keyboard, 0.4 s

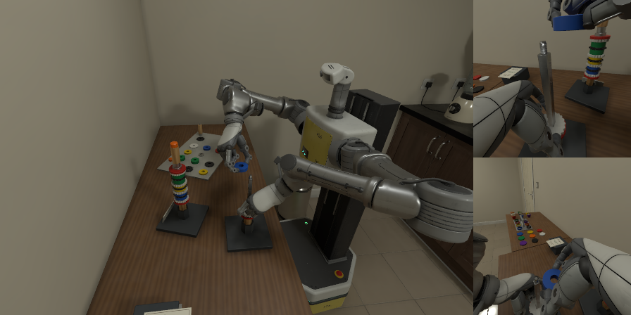R 26 427 634, 40 87 -30, -61 0 -79, 24, tips 15 23 122, 17 77 123, 7 49 67, -11 47 60. L 51 588 617, -32 86 38, 77 0 64, 29, tips 15 -20 124, 17 -82 125, 7 -49 67, -11 -46 60. Base. Camera 710, 1 52 85, 100 -2 0

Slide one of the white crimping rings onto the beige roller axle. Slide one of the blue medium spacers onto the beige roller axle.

R> x15 L> z3 thumb 0 2 2 index 0 -2 2
